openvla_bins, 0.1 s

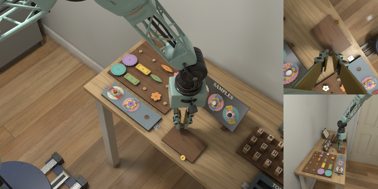R 156 108 1307, 1 58 81, -100 5 -2, 15. Base. Camera 1185, -1 -58 -81

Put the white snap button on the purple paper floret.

120 124 131 128 130 134 13 128 128 128
